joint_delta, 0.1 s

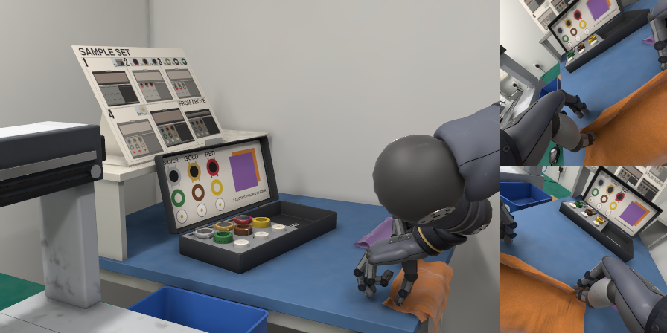R joints 39 26 -62 100 22 -64 51, 531 -21 27, 0 14 -99, 96 27 3, 0, tips 14 38 125, 25 47 125, 4 47 126, -10 43 56, -22 42 51. L joints 62 45 -104 118 9 -79 110, 474 167 19, 14 -2 -99, -96 -25 -13, 35, tips 15 -21 125, 24 -70 125, 6 -70 125, -10 -40 66, -22 -39 59. Torso joints 767. Base. Camera 27 961 432, 69 -70 -20, -71 -70 0

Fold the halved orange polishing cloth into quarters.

R501499500499501500500500t503520493i496492497m501491495r500500500l500500500 L503500504486503512494496t500497500i500499501m500500500r500500500l501500499 B500500500
